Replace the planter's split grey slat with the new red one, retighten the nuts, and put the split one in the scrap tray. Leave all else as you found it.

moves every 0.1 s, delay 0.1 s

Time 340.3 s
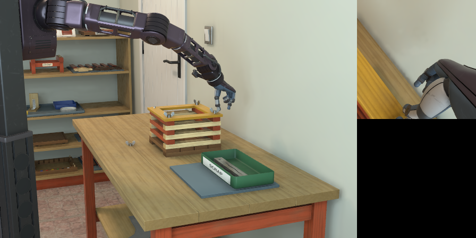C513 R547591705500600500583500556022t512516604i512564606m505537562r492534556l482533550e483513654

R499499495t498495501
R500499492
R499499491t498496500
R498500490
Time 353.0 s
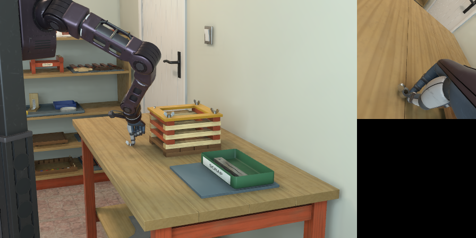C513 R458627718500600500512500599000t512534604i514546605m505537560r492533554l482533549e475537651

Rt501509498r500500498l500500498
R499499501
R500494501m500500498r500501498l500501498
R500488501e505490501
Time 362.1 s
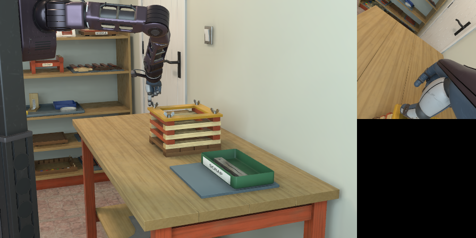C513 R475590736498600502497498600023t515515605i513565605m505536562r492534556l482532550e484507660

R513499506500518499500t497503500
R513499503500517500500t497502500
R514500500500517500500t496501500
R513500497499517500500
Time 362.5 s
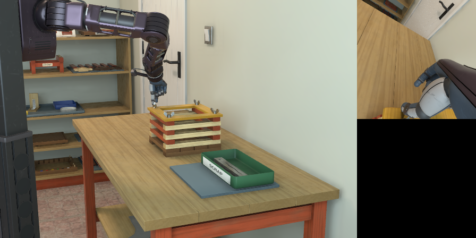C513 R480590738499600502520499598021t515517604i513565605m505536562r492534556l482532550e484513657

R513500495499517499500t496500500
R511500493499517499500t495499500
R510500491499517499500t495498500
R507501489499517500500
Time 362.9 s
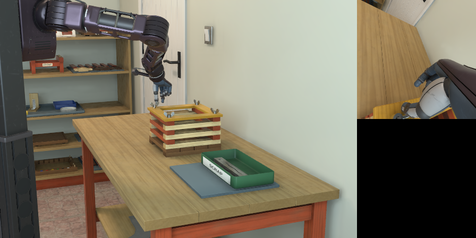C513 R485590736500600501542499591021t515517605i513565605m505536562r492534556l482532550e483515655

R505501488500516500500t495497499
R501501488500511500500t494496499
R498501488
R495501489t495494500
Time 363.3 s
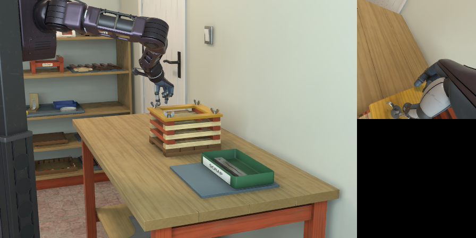C513 R487590732500600501558499581020t512518604i513565605m505536562r492534556l482532550e483517653

R491501490
R489500493t500494501
R488500496t502495501
R488500499t504496501
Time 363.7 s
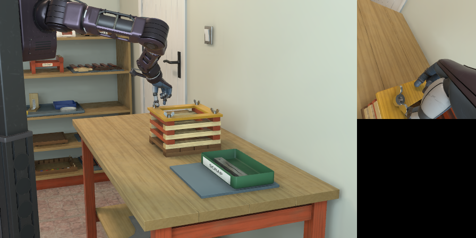C513 R485590729500600500558500581024t507514604i513565605m505536562r492534556l482532550e482517650

R488500500t505497501
R488500503t506498501
R489499505t506499500
R490499507t506500500
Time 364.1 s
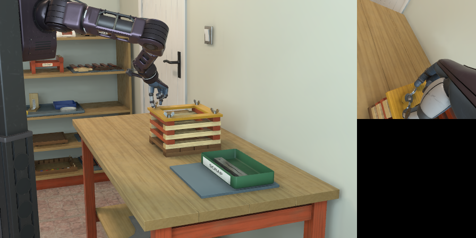C513 R481591729500600500558500581027t510511605i513565605m505536562r492534556l482532550e482518650

R493499509t505501500
R495499510t505502500
R497499511t504504500
R500499511t503505500
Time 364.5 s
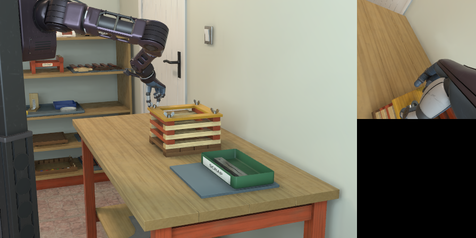C513 R479591732500600500558500582028t514510605i513565605m505536562r492534556l482532550e482519653

R502500510t502506500
R504500509t501506500
R506500508t500507499
R508499506t499506499
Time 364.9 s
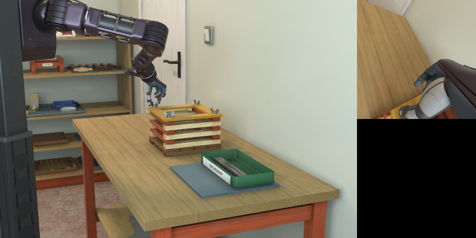C513 R480591736500600500558500582027t516511605i513565605m505536562r492534556l482532550e482519656

R509499504t498506499
R509500502t497505499
R510500500
R509500497t496504500
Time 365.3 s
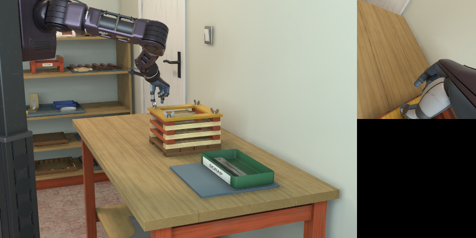C513 R483591737500600500558500581023t516515604i513565605m505536562r492534556l482532550e482519657

R508500494t496503500e501493495
R506500492t495502500e500495494
R506500491
R503500490t494500500
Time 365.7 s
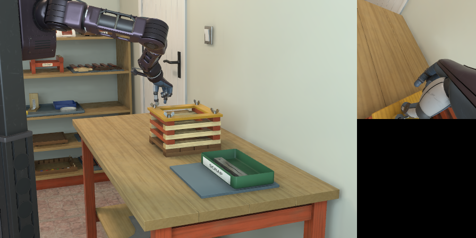C513 R486591735500600500558500581021t515517604i513565605m505536562r492534556l482532550e483517656

R501501488t494499500
R498501488t494497500
R496501489t495495500
R494500491t497494500
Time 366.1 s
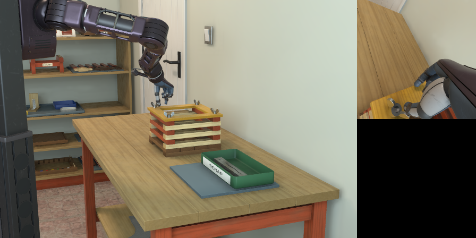C513 R487591732500600500558500581018t511520604i513565605m505536562r492534556l482532550e482517652

R492500493t499493500
R492500495t500493500
R493500497t501493500
Rt503494500
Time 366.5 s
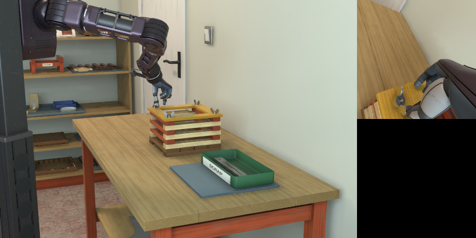C513 R485591729500600500558500581023t508515604i513565605m505536562r492534556l482532550e482517650

Rt504495501
Rt505496501
Rt504498501
Rt504499500
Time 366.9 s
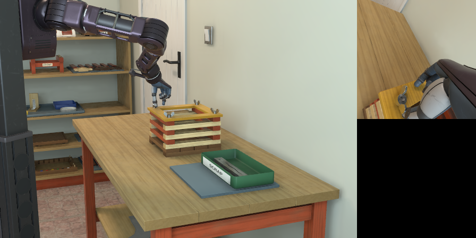C513 R484591729500600500558500581027t510511604i513565605m505536562r492534556l482532550e482517650

Rt504500500
Rt504500500
Rt504501500
hold
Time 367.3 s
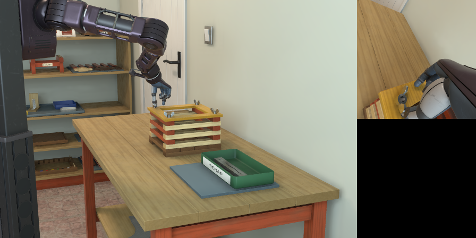C513 R484591729500600500558500582027t512511604i513565605m505536562r492534556l482532550e482517650

Rt503502500
hold
R497499500
R496498499t503502501
R493498499t503502501
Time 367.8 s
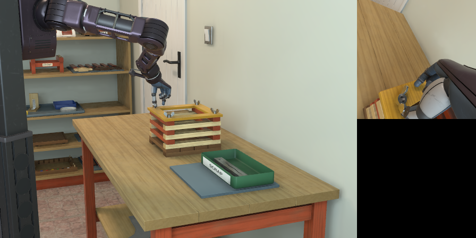C513 R484591729500600500558500582026t513512604i513565605m505536562r492534556l482532550e482517650

R491499500
R489499502t503501500
R489499504
R489500507
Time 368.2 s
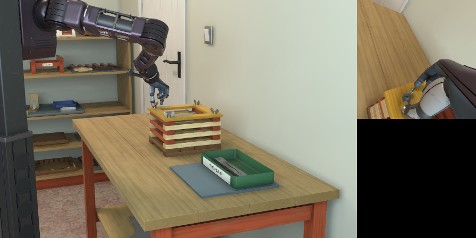C513 R482591729500600500558500581023t513515605i513565605m505536562r492534556l482532550e482517650

R491500509
R494499511
R497499512
R500499513t503501499
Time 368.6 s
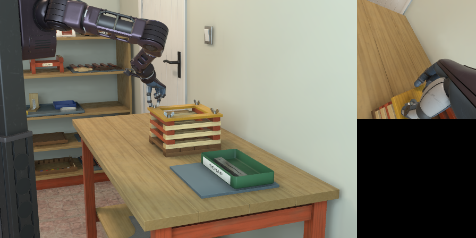C513 R479591731500600500558500582025t513513605i513565605m505536562r492534556l482532550e482519653

R503499512
R506499510t502503499
R508500508t501505499
R510500505
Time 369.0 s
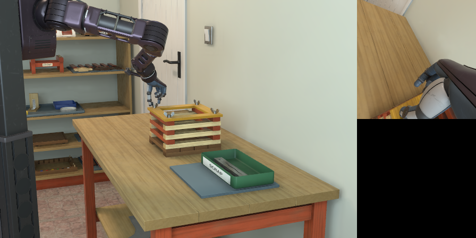C513 R480591736500600500558500581028t515510604i513565605m505536562r492534556l482532550e482519656

R511500503t499506500
R511500499t498506500e501496499
R511500497t497506500e502493497
R509500494t496506500e501496495
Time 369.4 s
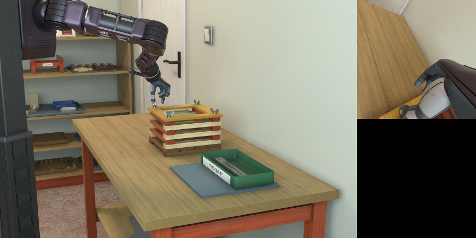C513 R484591737500600500558500581025t516513604i513565605m505536562r492534556l482532550e482519657

R507500491e501496492
R505500489t495502500e500498489
R503500487t494500500
R499500487t494498500
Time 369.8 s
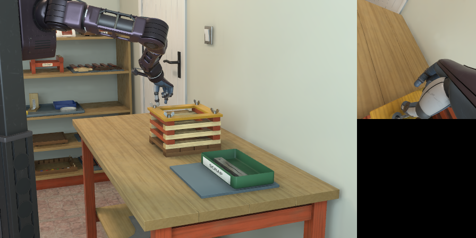C513 R487591735500600500558500581019t516519604i513565605m505536562r492534556l482532550e483517655

R496501487t494497500
R493501489t496495500
R490501490t497493500
R488500493t499492500
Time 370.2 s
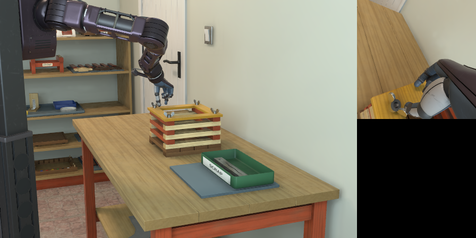C513 R487591730500600500558500581018t510520604i513565605m505536562r492534556l482532550e482517651

R487500496t500492500
R487500500t502494500
R487500503t504495500
R488500506t505497501
